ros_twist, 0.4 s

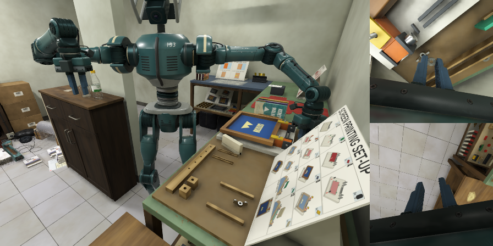R 367 -254 293, 1 0 -100, -1 100 0, 29. L 291 647 67, 1 1 -100, -18 98 1, 16. Base. Camera 967 202 450, -90 -9 -42, -9 100 -1

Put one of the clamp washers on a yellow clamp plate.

right_twist: {linear: {x: 0.000, y: 0.000, z: 0.000}, angular: {x: 0.00, y: 0.00, z: 0.00}}
right_gripper: {position: 0.029}
left_twist: {linear: {x: -0.259, y: 0.012, z: 0.098}, angular: {x: -0.01, y: 0.01, z: 0.14}}
left_gripper: {position: 0.000}
cmd_vel: {linear: {x: 0.000, y: 0.000}, angular: {z: 0.000}}
